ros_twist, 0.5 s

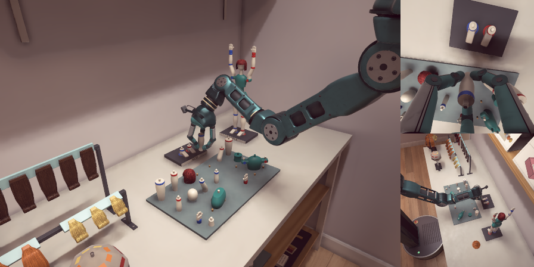R 628 -12 94, 11 6 -99, -36 -93 -9, 13, tips 0 -14 152, 13 7 151, -14 8 152. Base. Camera -10 674 596, 61 -66 -44, -74 -67 -2

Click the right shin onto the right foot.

twist: {linear: {x: 0.106, y: 0.005, z: 0.027}, angular: {x: -0.01, y: 0.01, z: -0.53}}
gripper: {position: 0.001}
thumb: {thumb_x: 0.000, thumb_y: 0.008, thumb_z: -0.005}
index: {index_x: -0.010, index_y: -0.007, index_z: -0.008}
middle: {middle_x: 0.010, middle_y: -0.007, middle_z: -0.009}
cmd_vel: {linear: {x: 0.000, y: 0.000}, angular: {z: 0.000}}
